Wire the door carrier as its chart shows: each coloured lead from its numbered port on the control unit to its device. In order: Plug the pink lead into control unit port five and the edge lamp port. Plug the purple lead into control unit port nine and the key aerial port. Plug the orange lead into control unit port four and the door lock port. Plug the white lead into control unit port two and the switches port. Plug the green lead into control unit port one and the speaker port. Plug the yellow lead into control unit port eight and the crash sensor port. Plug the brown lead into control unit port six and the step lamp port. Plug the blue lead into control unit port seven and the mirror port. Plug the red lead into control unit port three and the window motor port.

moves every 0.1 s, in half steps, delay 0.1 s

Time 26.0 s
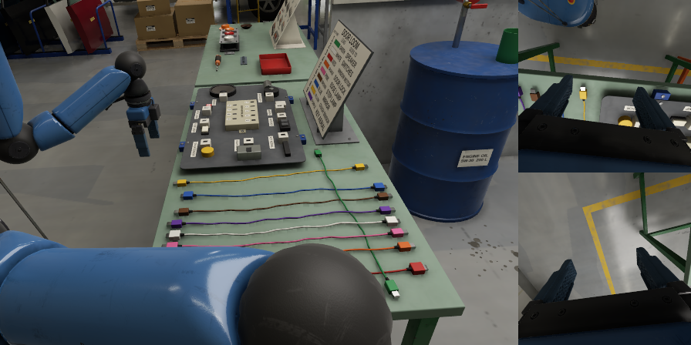C534 R506598280500600500504500600094e432554306 L418629483500600500504500600094e359595435

hold
B501502500
B505507500
B510514499
B516522499
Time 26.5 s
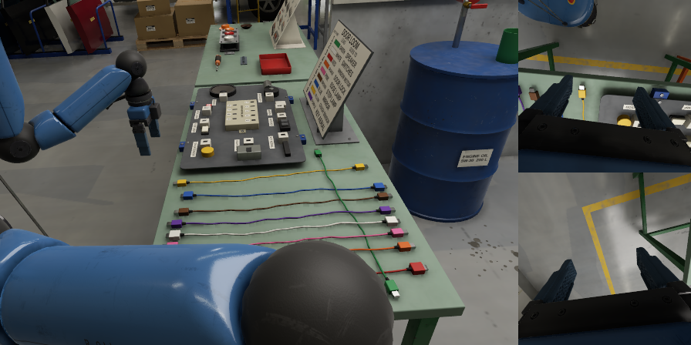C534 R507597281500600500504500600094e433554307 L419628484500600501504499600094e360595436

B520528499
B524534499
B527538499
B530542498
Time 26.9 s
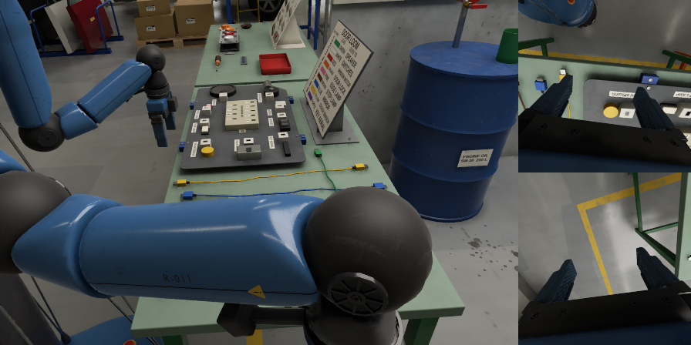C534 R519598296500600500504500600094e445554323 L432629500500600500504500600094e372595452

B532545498
B533547498
B534547498
B534547498
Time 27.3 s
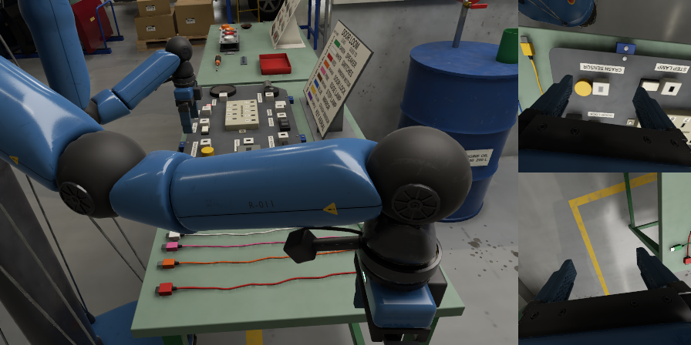C534 R532598313500600500505500600094e456554337 L446628516500600500505500600094e384595467

B533546498
B530543498
B528540499
B525535499
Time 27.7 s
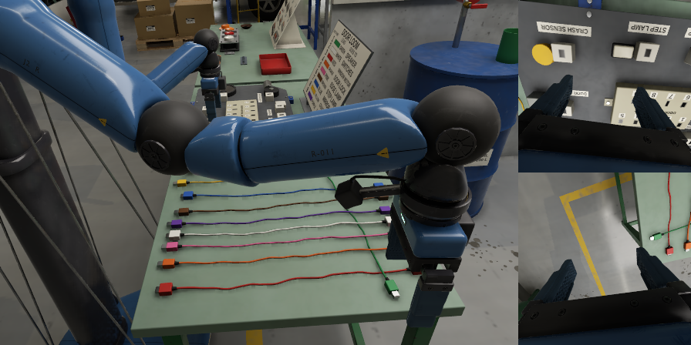C534 R547598331500600500505500600094e471554356 L462629536500600500506500600094e400595487

B521529499
B517524499
B512517499
B507510499
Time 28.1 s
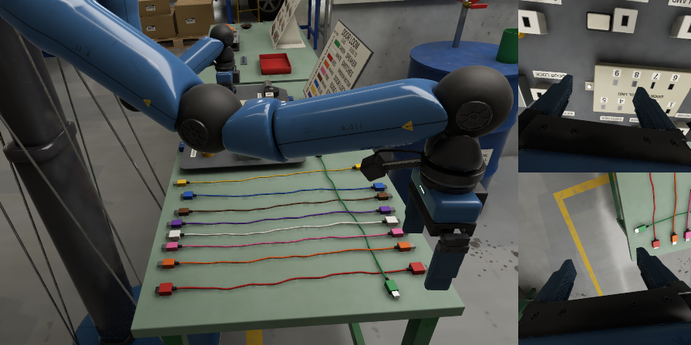C534 R556598343500600500505500600094e482554369 L472629548500600500506500600094e411595500

hold
hold
hold
hold
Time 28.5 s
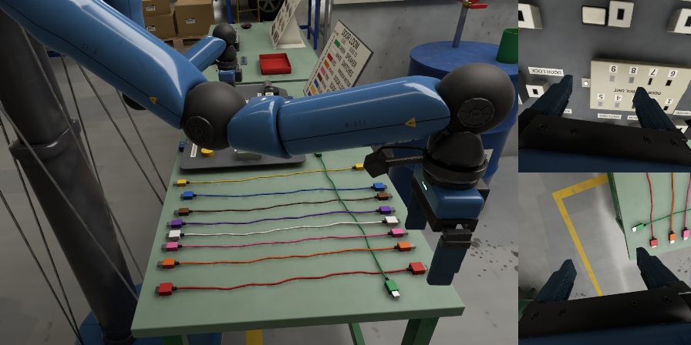C534 R557597344500600500506500600094e483554372 L472629548500600500506500600094e413595502

hold
L502502503
hold
hold
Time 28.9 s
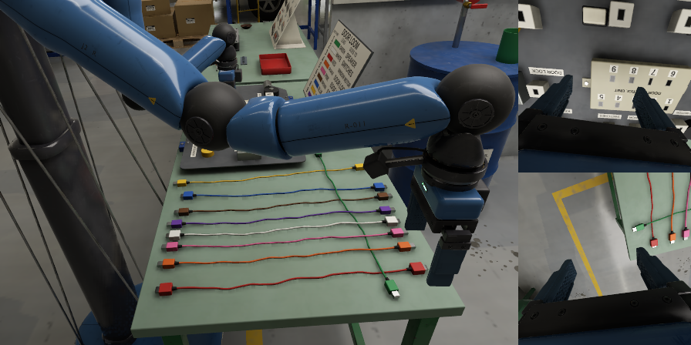C534 R557598344500600500506500600094e483554371 L473629549500600500506500600094e412595502

hold
R505504504498488497460 L536504465496502498460
R514508512495476493460 L576510431489502495460
R516512516494474492460 L586512414488502496460
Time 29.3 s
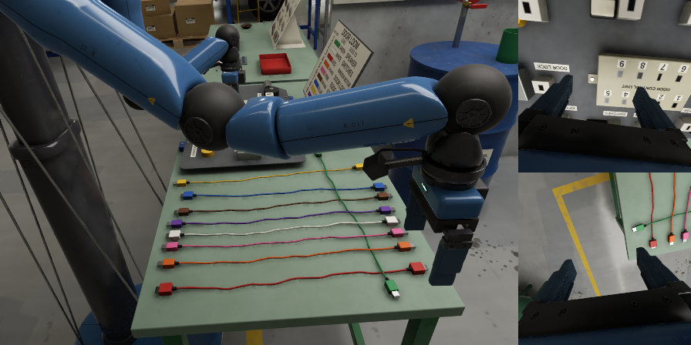C534 R558598344502600499499501600094e483554372 L478629543501600498507502600094e413595503

R516512516494474492460 L579512407488502496500
R516510516493474493460 L569508400486502498460
R514508512493474493469 L558506392484502499466
R511508512494474492500 L548504388486502500500
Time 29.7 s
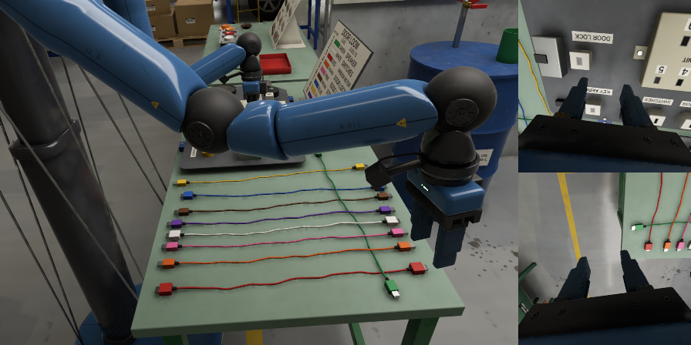C534 R562601348508600495479507598041e482557375 L495632522502599489508511599044e419596507

R512506514494474492500 L541502385485502503500
R513506515493474493500 L530502380485502506500
R513508515491476494500 L522504379486502508500
R512510514491476494500 L512506379487500509500
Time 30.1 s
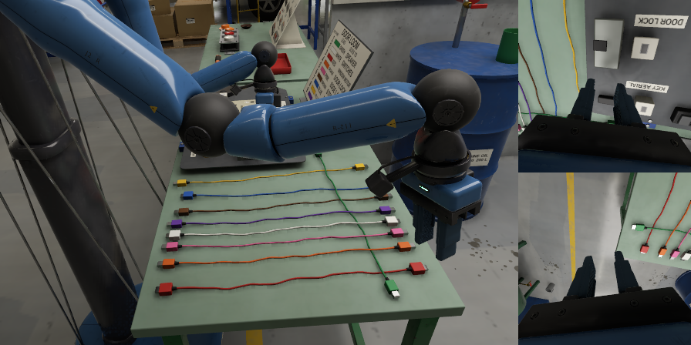C534 R564602351515599492461513591032e481560378 L503633497498598479509521597032e426595507

R510512515493476493500 L502508378489500513500
R510518515493478493500 L492512381490502517500
R509524513491478494500 L483518382492502523500
R511528512491478494500 L474520384494500526500
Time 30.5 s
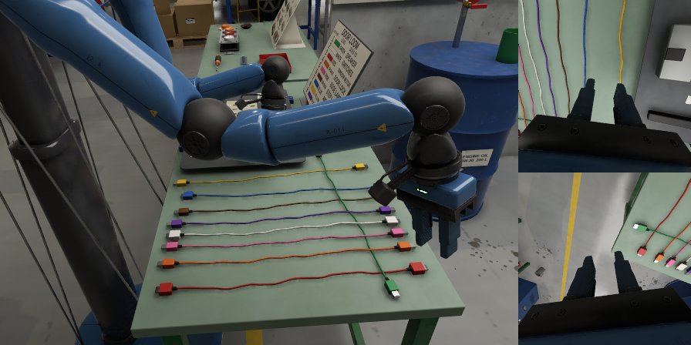C534 R567606354521597489446521581032e479564381 L503636470487595473507528596032e433594503

R509530513492478496500 L465522385498500528500
R510530515492478496500 L456520389501502529500
R510530515491478494500 L446516393504502529500
R508532514491478494500 L437512397507500527500
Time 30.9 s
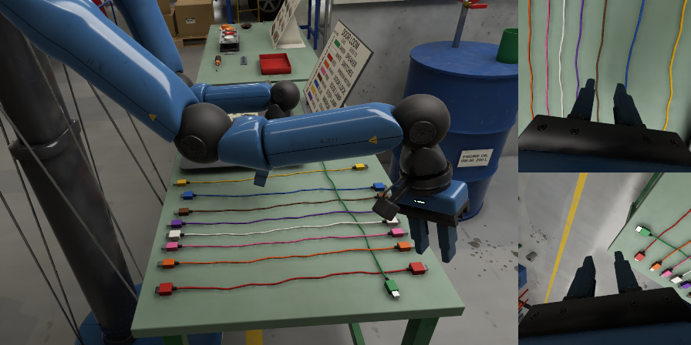C534 R569613357527595487434528569032e477567383 L495640446467590473502529596032e441592496

R505530514491478494500 L431508402510500527500
R505528514491478494500 L422504408512502528500
R506528515491478494500 L417500414514502527500
R506528515491478494500 L411500419516500526500
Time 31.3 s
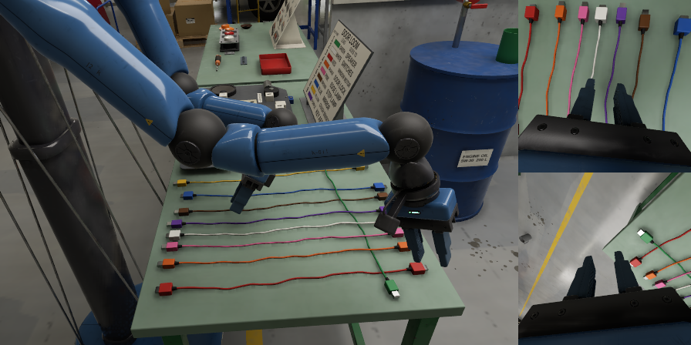C534 R571620360533593485424536555032e474570385 L479642424448583482498520598032e446589485

R504528517489480495500 L405500425519502526500
R504526517489480495500 L401502433522502524500
R502524516490480497500 L405504442521502519500
R500514510 L439504465514502512500
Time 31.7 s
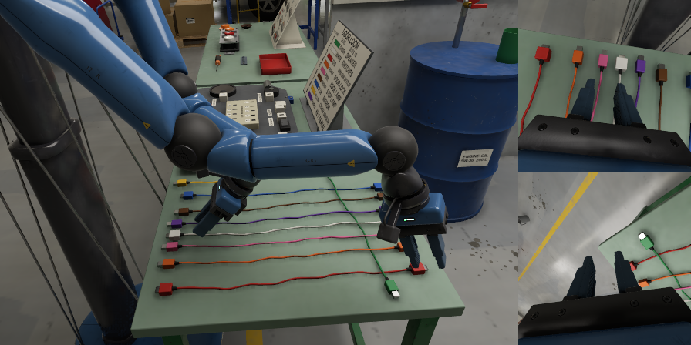C534 R572626364539591484418542539032e471573388 L458643409433574495497504600032e447584473

R500504503499496498500 L479500491
hold
hold
hold
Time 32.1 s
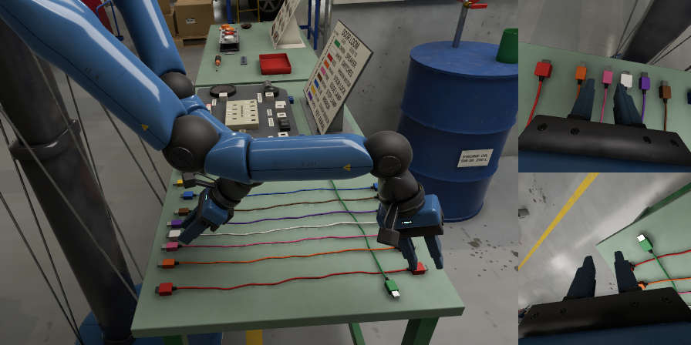C534 R572627365540590484417543535032e470574388 L453643406431572498497500600032e446582469

R500498500
L499500498
R500498500
R500498500
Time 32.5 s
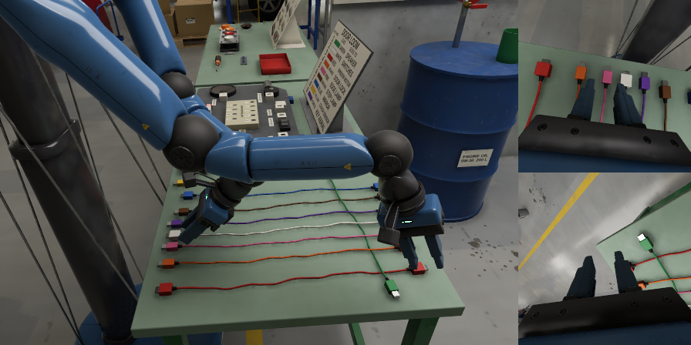C534 R572627365540590484417543535032e470574388 L453643406431572498497500600032e446582469

hold
hold
L490506503499500506494
L478512503501500512500
L475514506501500512500
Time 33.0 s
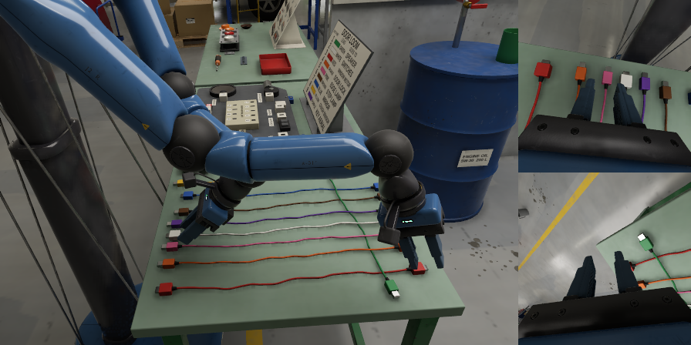C534 R572627365540590484417543535032e470574388 L452644406429571498497500600032e446582469

L475514506499498513500
L479516505499498513500
L485518503499500513500
L491520501499500513500
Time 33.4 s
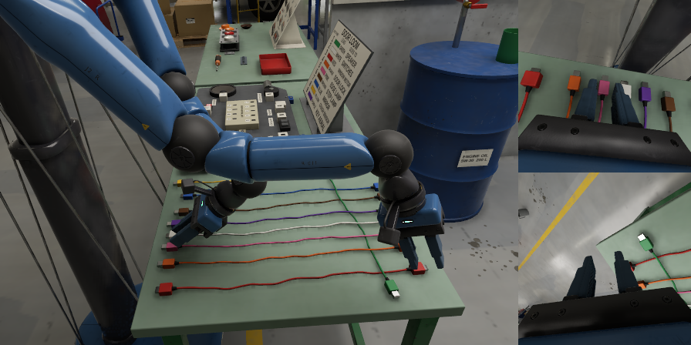C534 R572627365540590484417543535032e470574388 L447647407423563497497500600026e447582468

L494518499500500510500
L497510500499500506500
L500502500
L500500500500500500500
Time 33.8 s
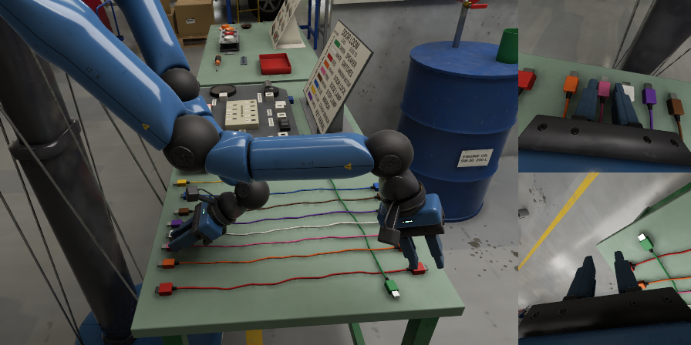C534 R572627365540590484417543535032e470574388 L445651407418557497497500600026e450578464

hold
hold
hold
L501502502
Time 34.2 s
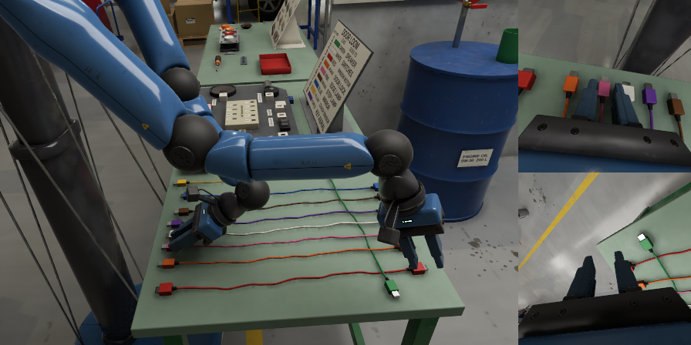C534 R572627365540590484417543535032e470574388 L445651407418557497497500600026e451578464

L501506502
L502508499
L502508499
L501506502
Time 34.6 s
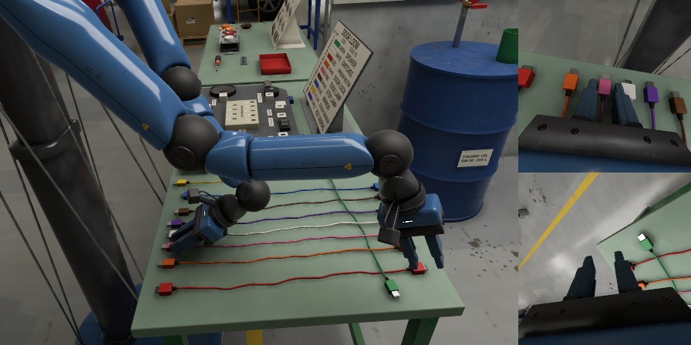C534 R572627365540590484417543535032e470574388 L445653407418557497497500600026e452576462

L501506502
L502508499
L500500500
hold
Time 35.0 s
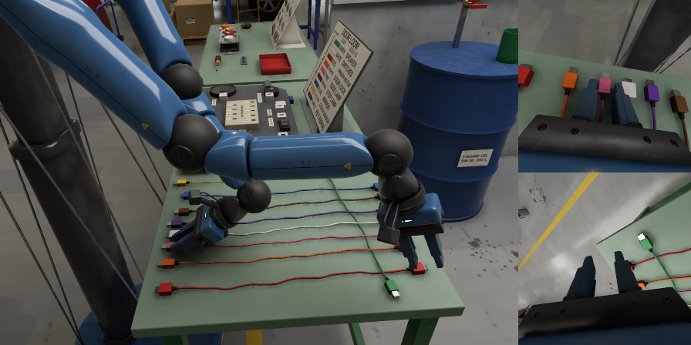C534 R572627365540590484417543535032e470574388 L446653407418557497497500600025e453575461

hold
hold
hold
hold
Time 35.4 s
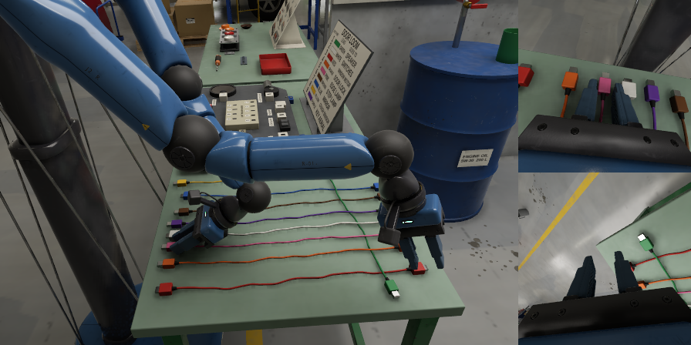C534 R572627365540590484417543535032e470574388 L446653407418557498497500600025e452576462

L500498500
L500496500
L497498500
L494500499500502500500
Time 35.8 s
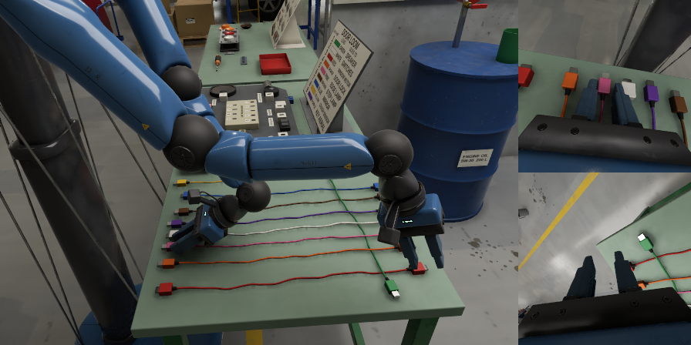C534 R572627365540590484417543535032e470574388 L446653407418557497497500600026e452577462

hold
hold
L500500500500500500474
hold
hold
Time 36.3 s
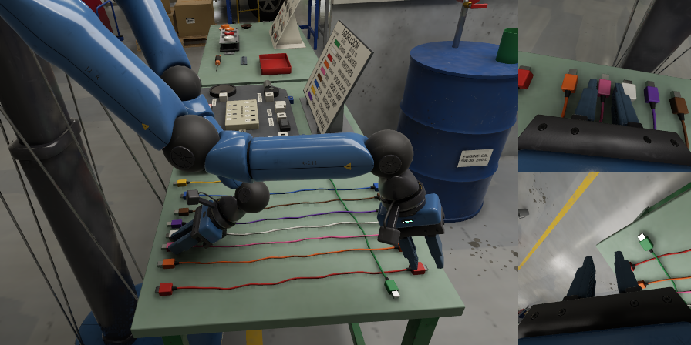C534 R572627365540590484417543535032e470574388 L445653407418557498498500600026e452576462

hold
hold
hold
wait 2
L502490496500502490500
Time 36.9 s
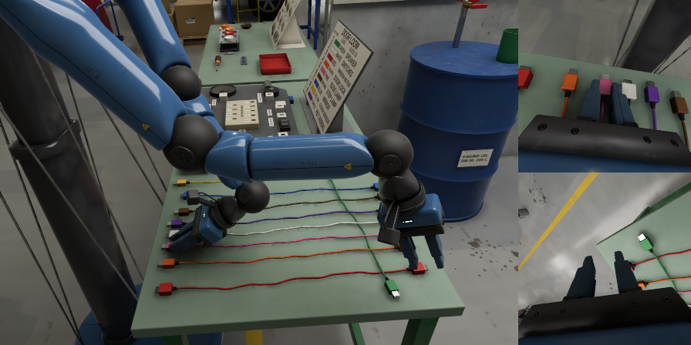C534 R572627365540590484417543535032e470574388 L445653407418557498498500600018e452576462

L505478494501502480500
R500500503499498498500 L502472499499502478500
R499502506497494500500 L501472504495502479500
R503506510493488497500 L505470507486504480500
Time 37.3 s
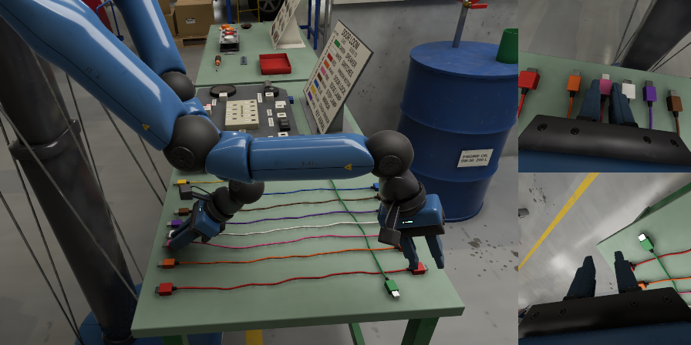C534 R572627365541590484417544535032e470574388 L446649406426567499499500600018e446582468

R504512517489480495500 L507468510479508481500
R507518524484470494500 L511472512472514481500
R509518530480464492500 L515478511467520482500
R504520534476462490500 L519482513464522481500
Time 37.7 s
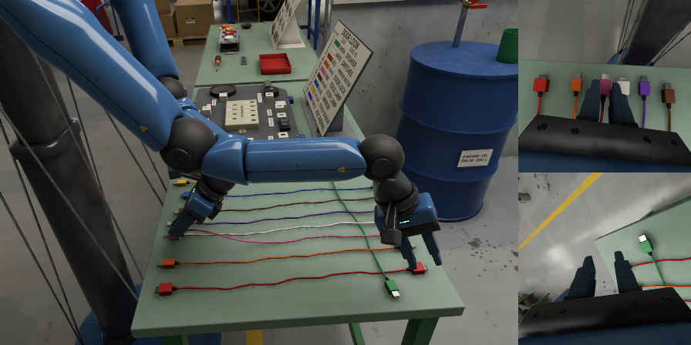C534 R573630368546587483414548518032e467576390 L448642408437577492506516599018e438588478

R504520534474460491500 L521486512463524479500
R504520537474458491500 L519490513464526477500
R502518538473460490500 L520492515465526475500
R499518540473462490500 L520494515467524474500
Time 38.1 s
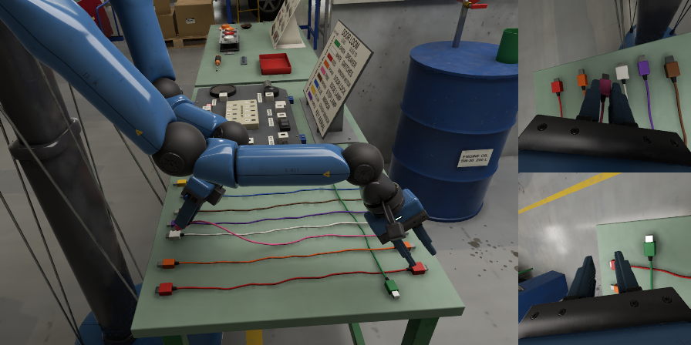C534 R575634376556581483418554481032e462580394 L452639411448583480528539588018e434592486

R499514540473460490500 L519496516469524473500
R498512538471460491500 L520496518470526472500
R495512541470462489500 L520496518471526469500
R493512542470464489500 L518496519472526468500
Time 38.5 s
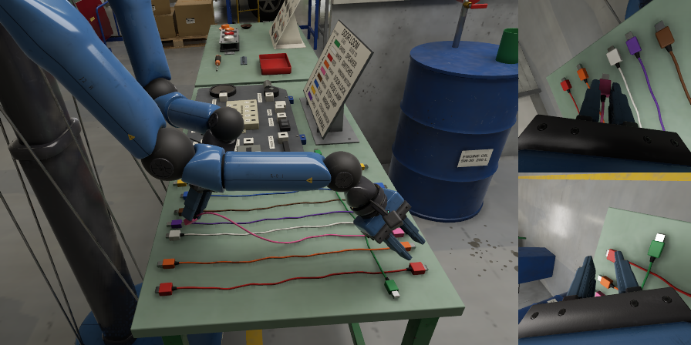C534 R574638385567573485433551447032e456584397 L457638415460586468553550568018e428594494

R492510540470464489500 L517496520474526467500
R490506541470464489500 L517498520477526465500
R487504544469464488500 L517498520479528463500
R486502542469466488500 L516492523480528465500
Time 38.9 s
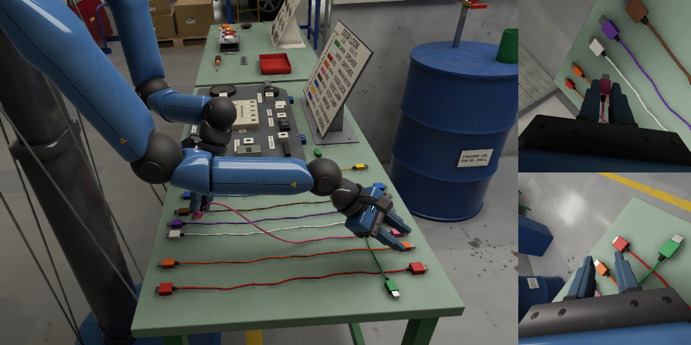C534 R572640395577563490459538417032e447588400 L461637420477587457580542542018e420595504

R483504542468466486500 L516486523482526464500
R482502544468466486500 L515480524482526461500
R481502543468468486500 L513474525485526462500
R478506542467468484500 L513466525488524459500
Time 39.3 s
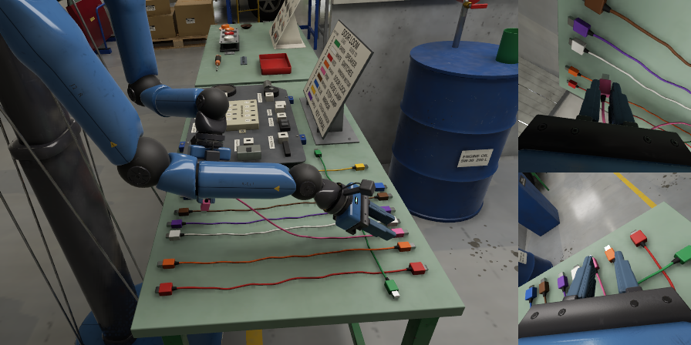C534 R568641405585553497486518403032e440591401 L465633425492585448596521519018e412595512

R477508541470472485500 L512464524489522461500
R486506525481482491500 L508478514494514477500
R496502508 L502492503
R500500500
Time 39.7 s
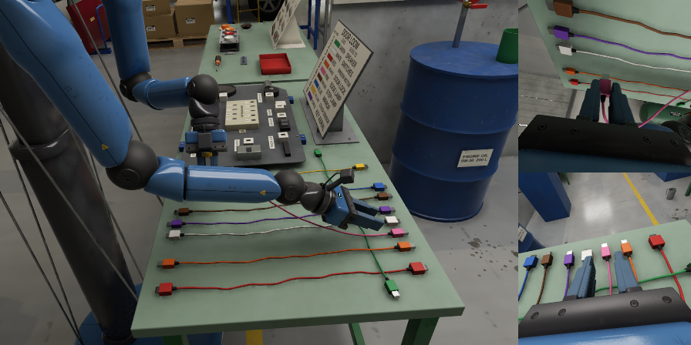C534 R565642412589545503504500400032e436592401 L467627429503582443600500505018e408594516

L502500499500500500500
hold
L498500501
hold
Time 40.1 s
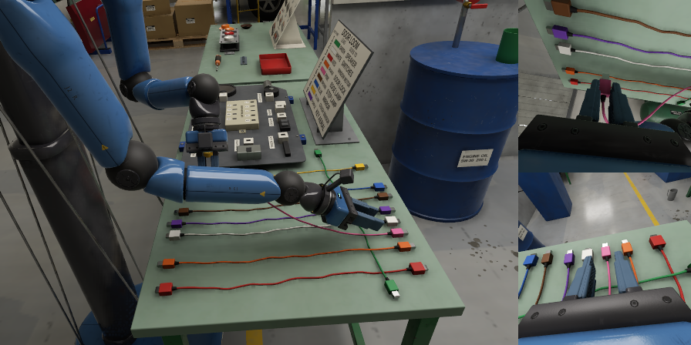C534 R565642412589545503504500400032e436592401 L467627429503582443600500505018e408594516

hold
R530516501500500507500
R560532502499498516500
R560534502499498516500
